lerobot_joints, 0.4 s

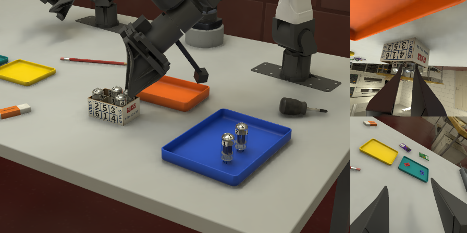R joints -56 -62 174 22 30 102, 273 -316 117, 92 18 -35, 36 -73 58, 75. L joints 16 3 129 0 74 -14, 440 154 55, 61 -45 -65, 60 80 0, 22. Camera 1183 859 506, -70 -56 -45, -63 78 0
{"right_j1.pos": -56.4, "right_j2.pos": -61.9, "right_j3.pos": 173.5, "right_j4.pos": 22.1, "right_j5.pos": 30.0, "right_j6.pos": 102.0, "right_grip.pos": 100, "left_j1.pos": 16.0, "left_j2.pos": 3.2, "left_j3.pos": 128.9, "left_j4.pos": 0.2, "left_j5.pos": 74.4, "left_j6.pos": -13.9, "left_grip.pos": 29}

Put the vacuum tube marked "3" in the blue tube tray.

{"right_j1.pos": -56.4, "right_j2.pos": -61.9, "right_j3.pos": 173.5, "right_j4.pos": 22.1, "right_j5.pos": 30.0, "right_j6.pos": 102.0, "right_grip.pos": 100, "left_j1.pos": 16.0, "left_j2.pos": 3.1, "left_j3.pos": 128.4, "left_j4.pos": 1.1, "left_j5.pos": 74.3, "left_j6.pos": -13.8, "left_grip.pos": 25}
